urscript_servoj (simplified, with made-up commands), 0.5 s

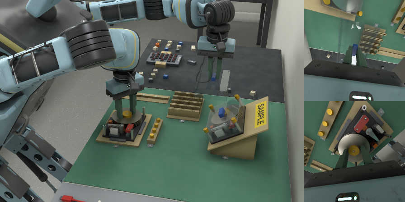R joints 150 5 -114 114 -71 61 139, 368 22 49, 0 0 -100, -64 -77 0, 39. L joints 130 23 -85 68 -86 100 -44, 626 161 144, 0 0 -100, -100 0 0, 13. Torso joints 320. Base. Camera 715 -1060 765, -20 83 -51, 97 23 0
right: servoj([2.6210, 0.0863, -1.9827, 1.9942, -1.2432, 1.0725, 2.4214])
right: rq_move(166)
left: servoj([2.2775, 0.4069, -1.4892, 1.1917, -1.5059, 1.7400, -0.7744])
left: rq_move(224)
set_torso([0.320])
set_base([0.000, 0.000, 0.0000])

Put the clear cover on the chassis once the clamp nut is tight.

right: servoj([2.6662, 0.1627, -1.9488, 2.0355, -1.1982, 1.1166, 2.3927])
left: servoj([2.3303, 0.4225, -1.4456, 1.3586, -1.4449, 1.8011, -0.6086])
left: rq_move(255)
